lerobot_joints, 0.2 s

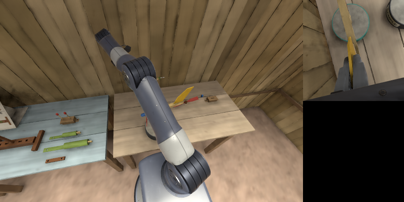R joints -22 60 26 -20 104 110, 645 159 336, -4 -38 -92, -100 2 3, 3. Torso joints 550. Base. Head -12 52. Camera 16 139 809, 61 -13 -78, -20 -98 0
{"j1.pos": -22.3, "j2.pos": 60.4, "j3.pos": 25.7, "j4.pos": -20.4, "j5.pos": 103.8, "j6.pos": 110.2, "grip.pos": 3, "t1.pos": 549.9, "forward.pos": 0.0, "left.pos": 0.0, "turn_left.pos": 0.0, "pan.pos": -11.7, "tilt.pos": 51.6}

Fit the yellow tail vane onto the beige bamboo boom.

{"j1.pos": -22.2, "j2.pos": 60.3, "j3.pos": 26.7, "j4.pos": -20.3, "j5.pos": 102.9, "j6.pos": 110.4, "grip.pos": 0, "t1.pos": 549.8, "forward.pos": 0.0, "left.pos": -0.1, "turn_left.pos": 0.0, "pan.pos": -11.7, "tilt.pos": 51.6}
